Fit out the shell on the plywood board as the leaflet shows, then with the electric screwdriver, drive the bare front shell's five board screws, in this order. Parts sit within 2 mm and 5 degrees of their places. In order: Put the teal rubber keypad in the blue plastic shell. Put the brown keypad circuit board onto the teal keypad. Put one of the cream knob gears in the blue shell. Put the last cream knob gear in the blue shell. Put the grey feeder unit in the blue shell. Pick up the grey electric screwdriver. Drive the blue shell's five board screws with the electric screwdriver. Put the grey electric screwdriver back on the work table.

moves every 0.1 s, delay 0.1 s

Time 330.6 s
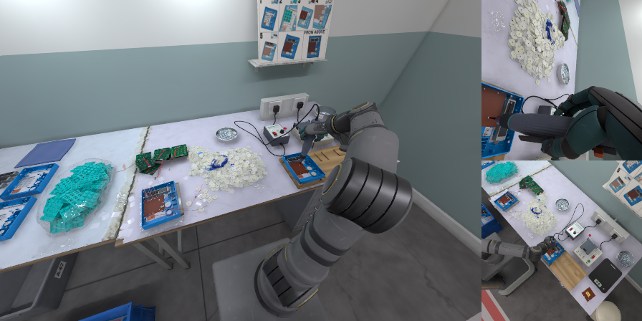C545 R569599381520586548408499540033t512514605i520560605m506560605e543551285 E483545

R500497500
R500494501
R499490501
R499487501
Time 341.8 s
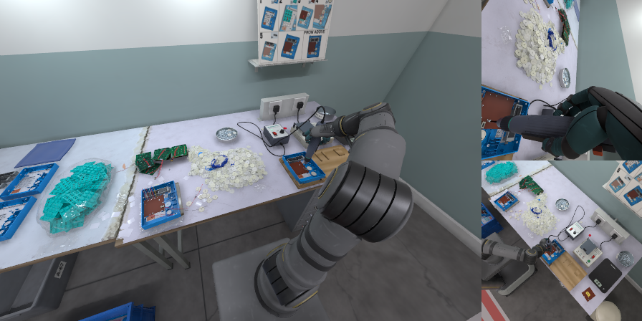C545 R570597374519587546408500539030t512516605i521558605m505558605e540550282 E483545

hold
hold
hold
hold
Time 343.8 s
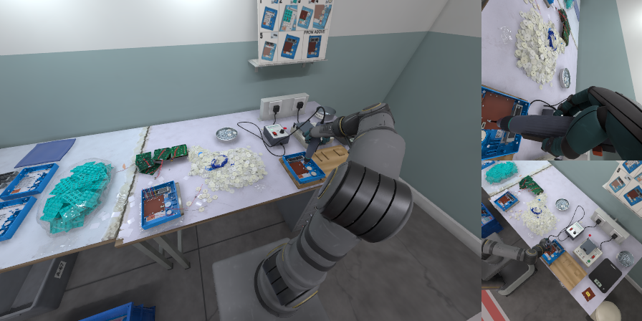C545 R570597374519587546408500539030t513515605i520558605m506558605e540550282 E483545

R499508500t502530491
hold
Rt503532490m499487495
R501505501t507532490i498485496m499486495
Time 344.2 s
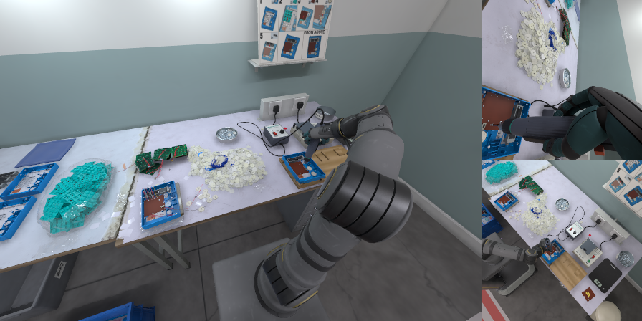C545 R570598374519586547408500539030t509515604i519557605m506558604e540550282 E483545

hold
Rt511532490
hold
Rt511531490i498486495
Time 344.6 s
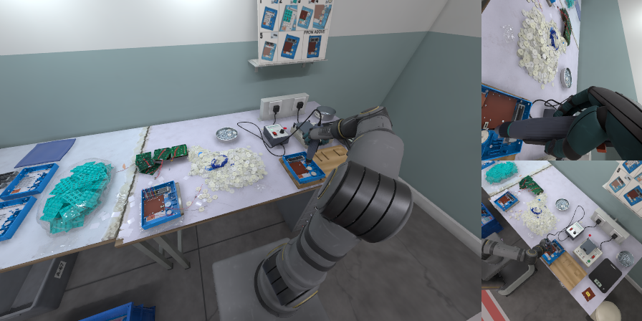C545 R570599374520586547408500539030t508515604i519557605m507558605e540550282 E483545

hold
Rt510530491m498486495
Rt510530491i499487496
Ri499486496
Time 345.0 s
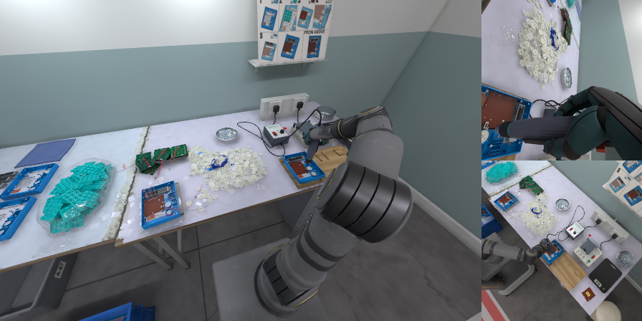C545 R570599373520586547408500539030t509515605i519557605m506558605e540550282 E483545

hold
hold
hold
hold
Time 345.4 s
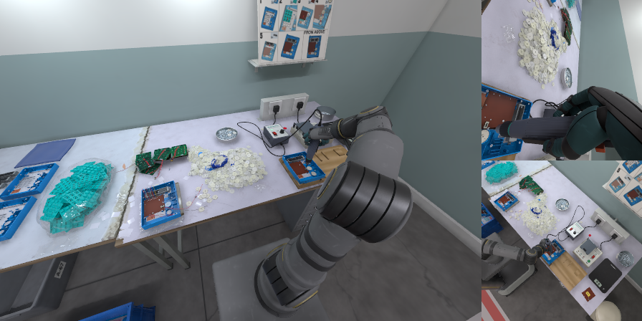C545 R570599373520586546408500539030t511515605i520557605m505558605e540550282 E483545

Rt509529491i498487496m500487495
hold
hold
R500498500
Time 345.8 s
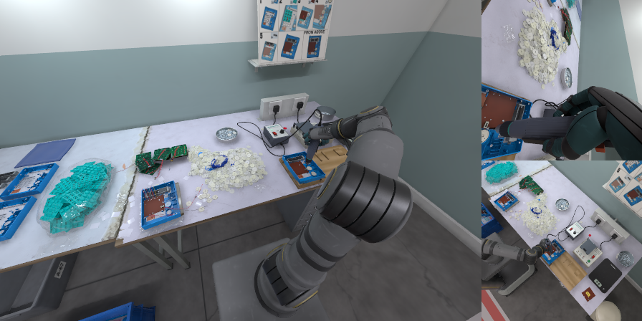C545 R570599374520586547408500539030t511515605i520557605m505558605e539550282 E483545

R500496501
R499493501
R499491501
R500490500
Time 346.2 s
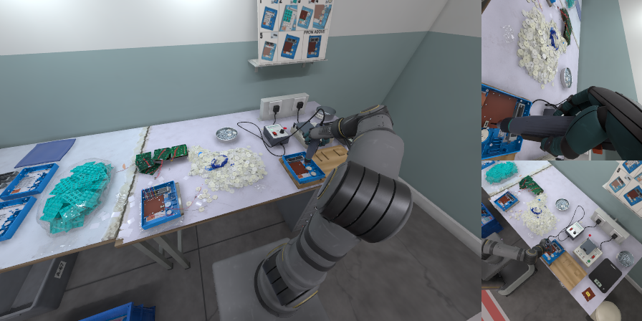C545 R570598373520586546408500539030t517515605i520558605m505557605e540550282 E483545

R500491500500500501500t498529491i498485495m500489495
hold
R500496500
Rt497529491
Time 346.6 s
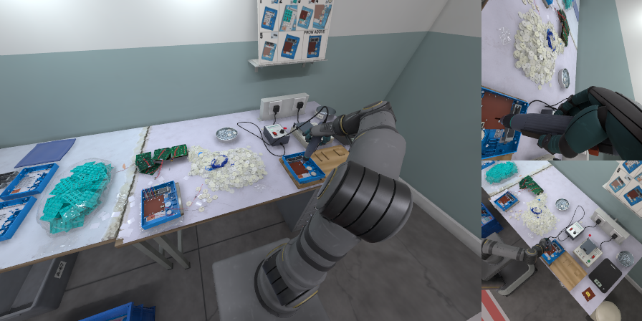C545 R570596373519587546408499539030t519515605i519558605m505557605e540550282 E483545

R500498500
Rt497530491m500488495
hold
hold
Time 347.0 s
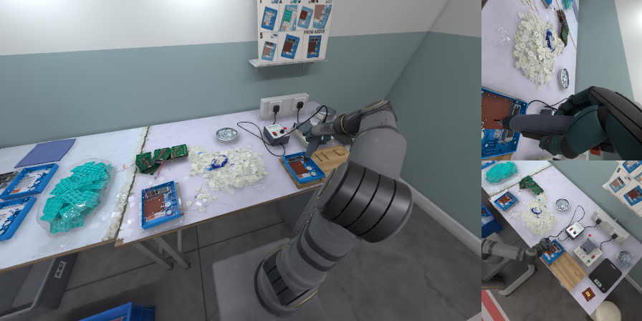C545 R570595373519587546408499539030t516515605i519559605m505557605e540550282 E483545

hold
hold
hold
hold
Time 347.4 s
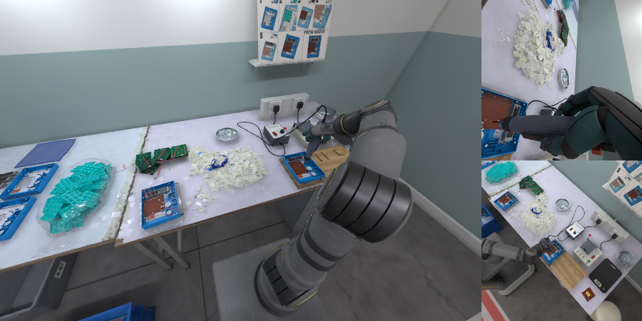C545 R570595373519587546408499539030t515515605i519558605m505557605e540550282 E483545

Rt499530491
hold
hold
hold
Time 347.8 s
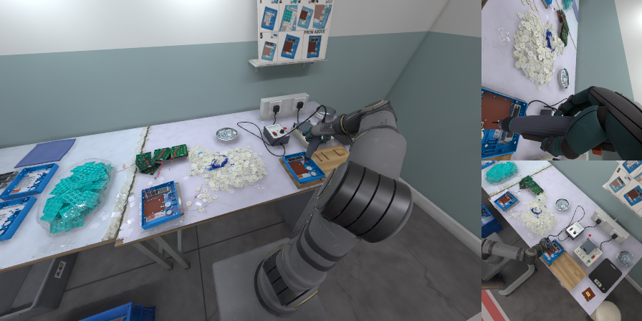C545 R570595373519587546408499539030t513515605i519558605m505558605e540550282 E483545

hold
hold
hold
hold
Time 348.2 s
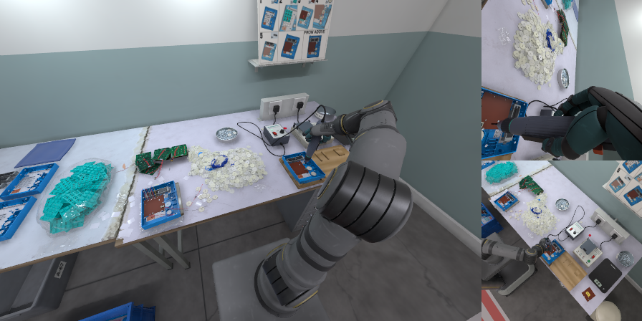C545 R570595373519587546408499539030t512515605i519558605m505558605e540550282 E483545

hold
hold
hold
hold
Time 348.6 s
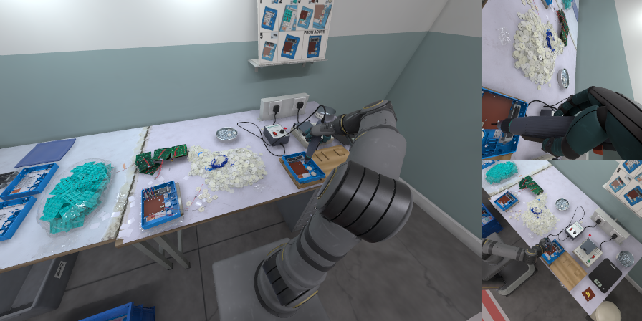C545 R570595373519587546408499539030t512515605i519558605m505558605e540550282 E483545

hold
hold
hold
hold
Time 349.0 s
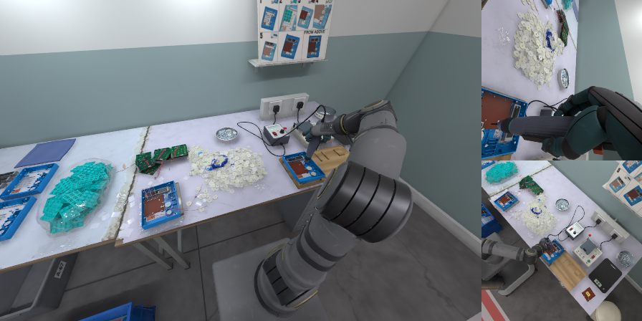C545 R570595373519587546408499539030t512515605i519558605m505558605e540550282 E483545

hold
hold
hold
hold
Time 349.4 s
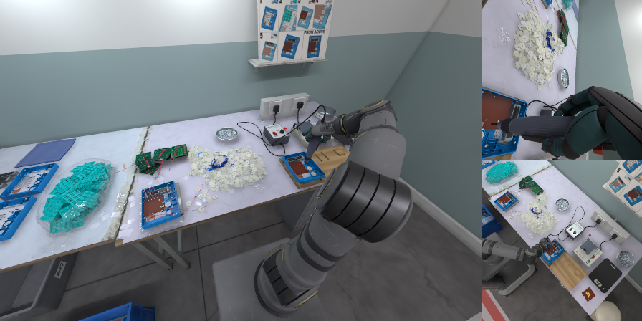C545 R570595373519587546408499539030t512515605i519558605m505558605e540550282 E483545

hold
hold
hold
hold
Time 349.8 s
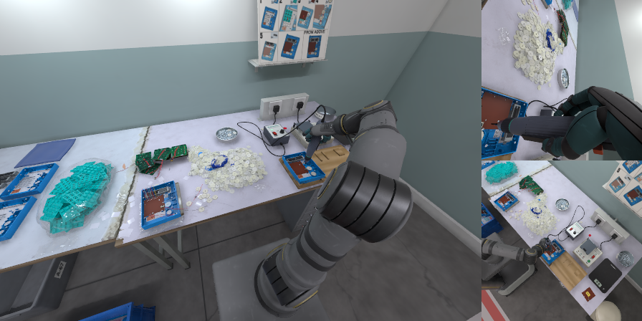C545 R570595373519587546408499539030t512515605i519558605m505558605e540550282 E483545

hold
hold
hold
hold
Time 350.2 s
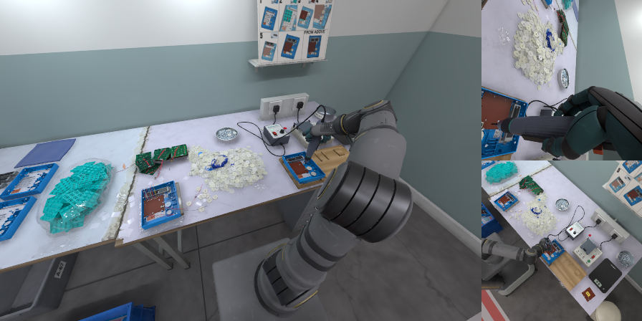C545 R570595373519587546408499539030t512515605i519558605m505558605e540550282 E483545

hold
hold
hold
hold
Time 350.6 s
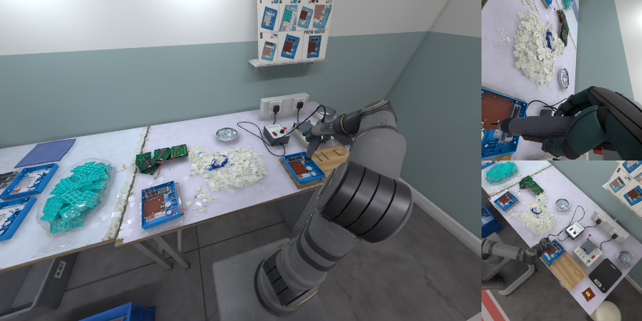C545 R570595373519587546408499539030t512515605i519558605m505558605e540550282 E483545

hold
hold
hold
hold
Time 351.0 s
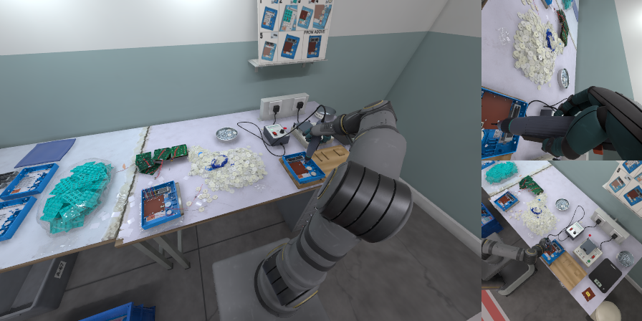C545 R570595373519587546408499539030t512515605i519558605m505558605e540550282 E483545

hold
hold
hold
hold
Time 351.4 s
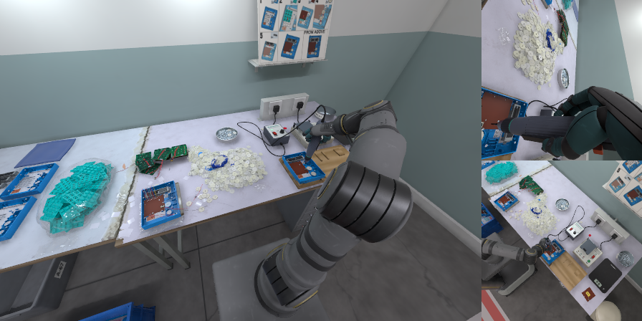C545 R570595373519587546408499539030t512515605i519558605m505558605e540550282 E483545

hold
hold
hold
hold
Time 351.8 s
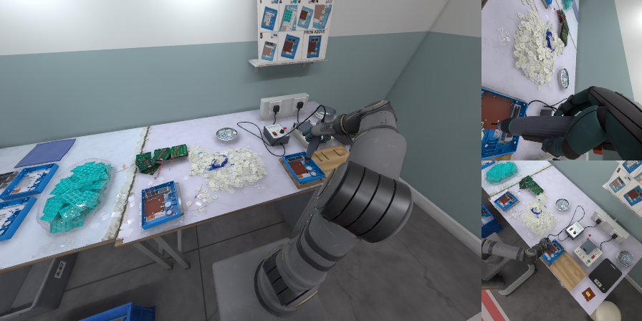C545 R570595373519587546408499539030t512515605i519558605m505558605e540550282 E483545

Ri499486496
hold
hold
Rt501526493i498488497m500488495
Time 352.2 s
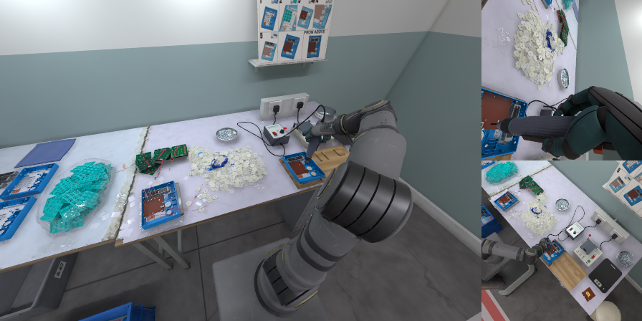C545 R570595373519587546408499539030t512515605i520558605m505558605e540550282 E483545

Rt501521495i498490498m500490496
Rt500518496i498492498m500491496
Rt500516497i499493498m499492497
Rt500515497m499493497
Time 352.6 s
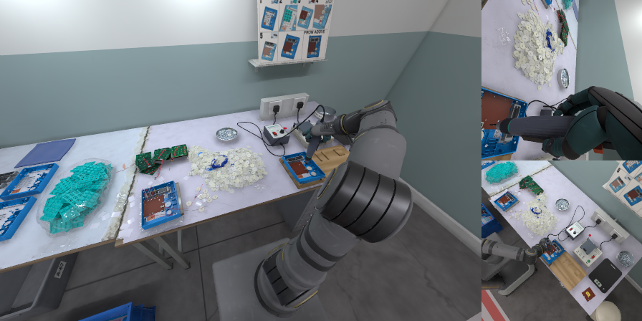C545 R570595373519587546408499539031t512515605i520558605m506558605e540550282 E483545

Rt501514498i499494499
Rt501513498
Rm500494498
Rt501513498
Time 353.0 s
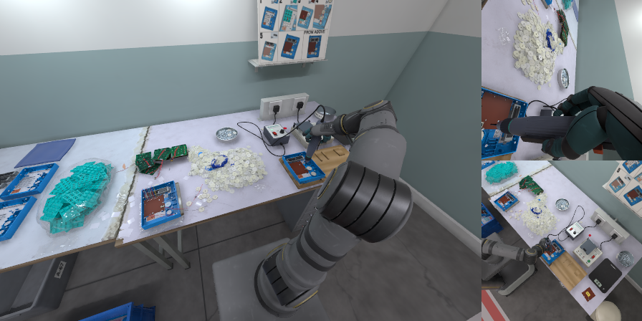C545 R570595373519587546408499539032t512514605i520559605m505559605e540550282 E483545

Ri499494499
Rt500512498
hold
hold
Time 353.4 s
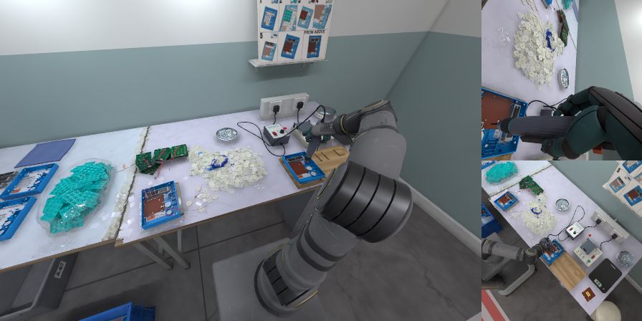C545 R570595373519587546408499539032t512514605i520559606m505559605e540550282 E483545

hold
hold
hold
hold
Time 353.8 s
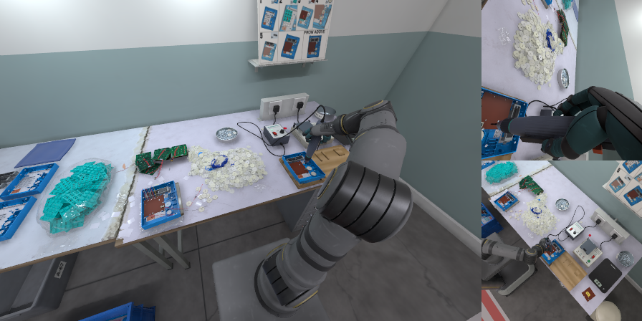C545 R570595373519587546408499539032t512514605i520559606m505559605e540550282 E483545

hold
hold
hold
hold
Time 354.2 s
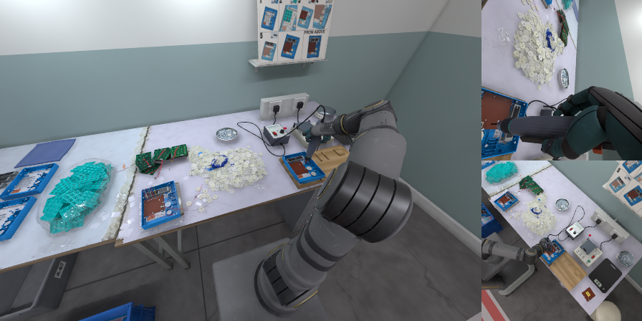C545 R570595373519587546408499539032t512514605i520559606m505559605e540550282 E483545

hold
hold
hold
hold
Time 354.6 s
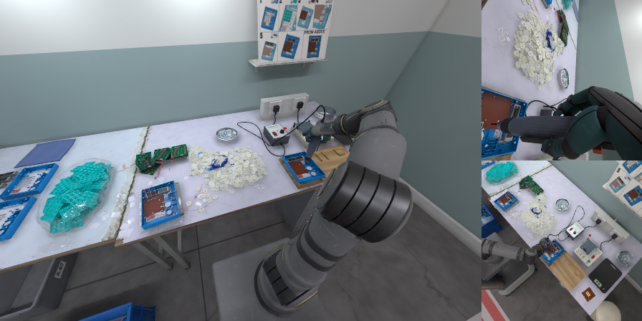C545 R570595373519587546408499539032t512514605i520559606m505559605e540550282 E483545

hold
hold
hold
hold
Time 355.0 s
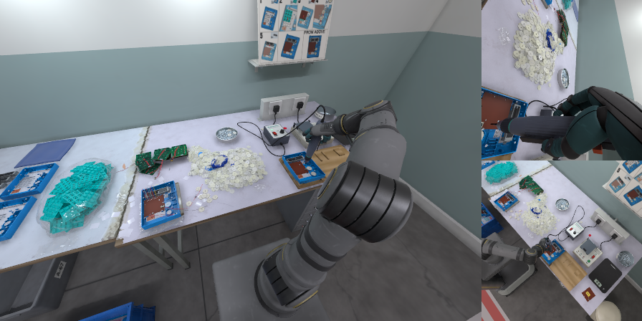C545 R570595373519587546408499539032t512514605i520559606m505559605e540550282 E483545

hold
hold
Rt501512498m500494498
hold
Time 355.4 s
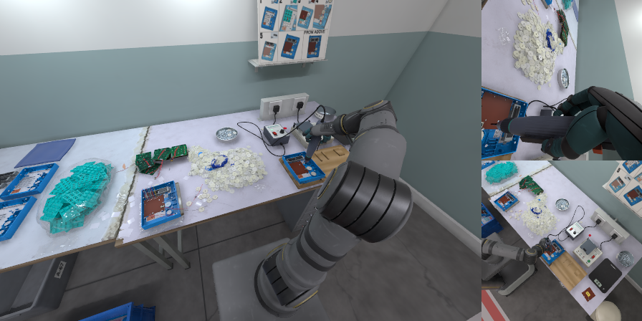C545 R570595373519587546408499539032t512514605i520559606m505559605e540550282 E483545

hold
hold
hold
hold
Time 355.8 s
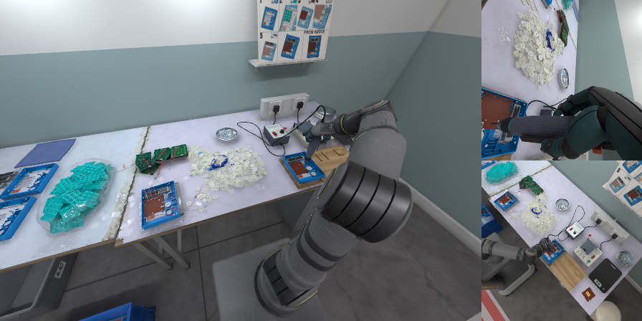C545 R570595373519587546408499539032t513514605i520559606m505559605e540550282 E483545

hold
hold
hold
hold
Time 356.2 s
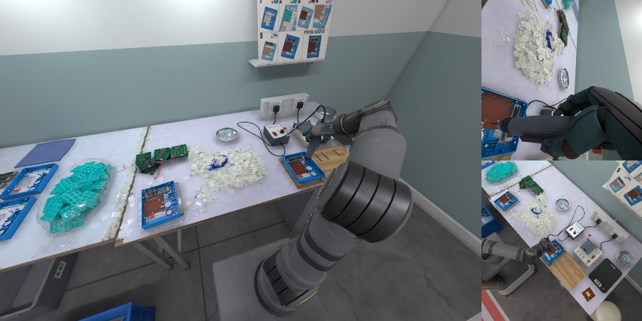C545 R570595373519587546408499539032t513514605i520559606m505559605e540550282 E483545

hold
hold
hold
hold
